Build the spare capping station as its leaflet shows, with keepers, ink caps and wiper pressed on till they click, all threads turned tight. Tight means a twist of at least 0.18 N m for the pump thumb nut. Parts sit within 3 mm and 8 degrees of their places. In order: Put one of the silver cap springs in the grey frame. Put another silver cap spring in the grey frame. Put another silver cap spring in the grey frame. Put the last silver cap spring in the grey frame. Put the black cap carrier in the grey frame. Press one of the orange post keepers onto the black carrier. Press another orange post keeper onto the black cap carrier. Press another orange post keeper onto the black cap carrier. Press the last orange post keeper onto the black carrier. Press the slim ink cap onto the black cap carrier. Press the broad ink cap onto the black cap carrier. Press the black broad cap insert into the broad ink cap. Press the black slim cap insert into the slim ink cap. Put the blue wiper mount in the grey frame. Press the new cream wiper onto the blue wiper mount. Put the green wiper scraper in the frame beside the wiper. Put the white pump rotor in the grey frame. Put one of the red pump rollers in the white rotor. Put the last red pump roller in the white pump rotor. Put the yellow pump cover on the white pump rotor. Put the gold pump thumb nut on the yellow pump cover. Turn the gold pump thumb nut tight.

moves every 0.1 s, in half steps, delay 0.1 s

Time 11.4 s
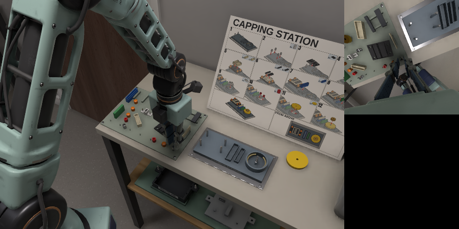C547 R489682392499600500574501433018e463538350

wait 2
R500510500
R500518500500502500500
R500518500
R500514500
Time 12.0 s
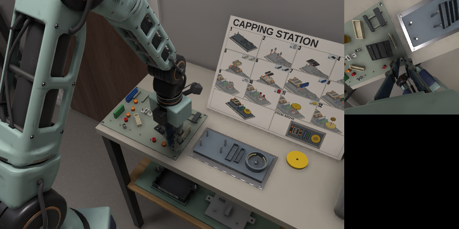C547 R489684392499600500574501433018e465540352

R500510500
R499506502
hold
R500502500
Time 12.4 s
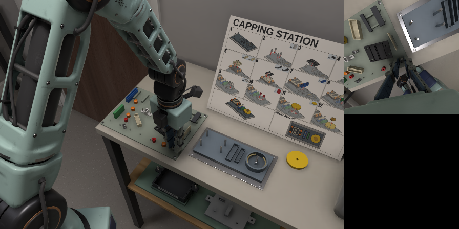C547 R489686392499600500574501432018e465541353

R500500500500500500490
R500500500
hold
hold
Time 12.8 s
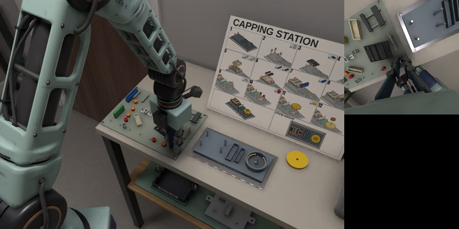C547 R489686392499600500574501432011e465541353

hold
R500500500500500500496
R500500500500500500504
hold
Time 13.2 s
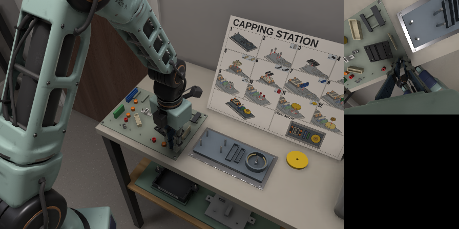C547 R489686392499600500574501432010e465541353

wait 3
R500484500500502500500
R504468499500510500500
R515452498500528500500e490478470
R531444500499544502500e490480470
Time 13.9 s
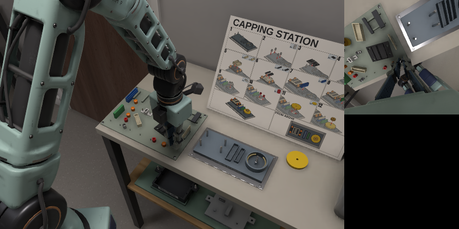C547 R490680392500600501567501425010e463538349

R548454499499554502500
R558472500500560500500
R565488499498560499500
R565494499498560499500
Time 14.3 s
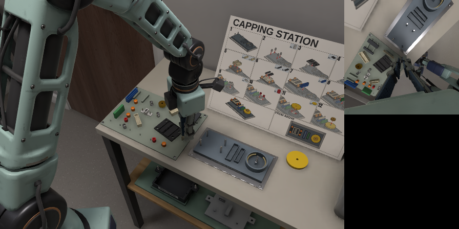C547 R502673392499600500529501404010e463537348

R565498499500562500500
R565500499501560498500
R569502498499558498500
R567502498498552499500
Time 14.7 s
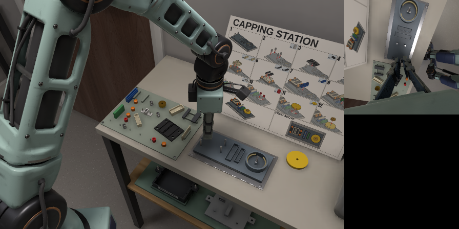C547 R517673392499600500483500401010e468542353

R556500499500538500500
R544500500501526498500
R525508501501514498500
R506514500
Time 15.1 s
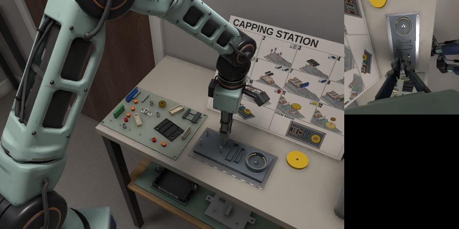C547 R526673392499600500462500408010e472546355

R500512500
R500506500
R500504500
hold
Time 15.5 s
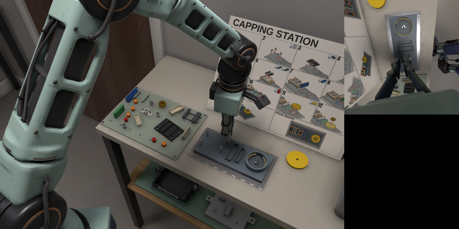C547 R527675392499600500462500408010e472547356

hold
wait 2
R500504500
R501506498501500498500
R501506498
